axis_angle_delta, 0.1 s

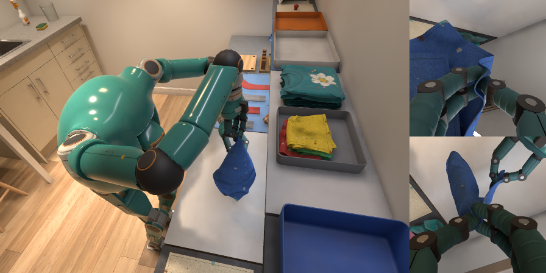R 477 -50 367, 11 0 -99, 37 93 4, 0, tips 0 -7 144, 12 1 146, -12 4 146. L 493 5 201, 51 -75 -43, 84 54 6, 0, tips 0 7 146, 12 -3 147, -12 -1 147. Base. Camera 526 -557 877, -20 67 -71, 97 22 -7

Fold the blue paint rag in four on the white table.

right position: -0.5 -0.4 -0.2; rotation: -0.13 -0.03 0.99 7.6; gripper: 0.1; thumb: 0.0 2.7 -1.8; index: 0.0 -2.3 -1.4; middle: 0.0 -2.2 -1.3
left position: -0.5 0.7 0.2; rotation: 0.89 0.24 -0.39 3.8; gripper: 0.0; thumb: 0.0 -3.0 -2.0; index: 0.0 2.4 -1.5; middle: 0.0 2.4 -1.5
base: 0.0 0.0 0.0
